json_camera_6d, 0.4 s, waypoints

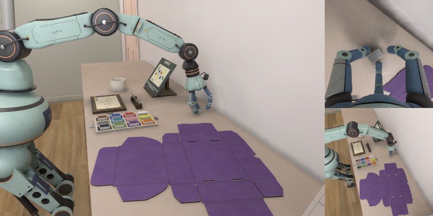R 169 -2 1126, 25 92 29, 28 22 -93, 45, tips 0 -31 147, 26 16 147, -27 15 147. Base. Camera 418, 0 -94 -35
{"arm": {"position": [0.169, -0.002, 1.126], "rotation": [0.927, -0.313, 0.208, 0.283, 0.217, -0.934], "gripper": 0.045, "thumb": [0.000, -0.031, 0.147], "index": [0.026, 0.016, 0.147], "middle": [-0.027, 0.015, 0.147]}, "base": [0.000, 0.000, 0.000]}

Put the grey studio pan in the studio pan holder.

{"arm": {"position": [0.169, 0.000, 1.126], "rotation": [0.926, -0.313, 0.209, 0.284, 0.217, -0.934], "gripper": 0.037, "thumb": [0.000, -0.025, 0.147], "index": [0.018, 0.011, 0.147], "middle": [-0.022, 0.012, 0.147]}, "base": [0.000, 0.000, 0.000]}
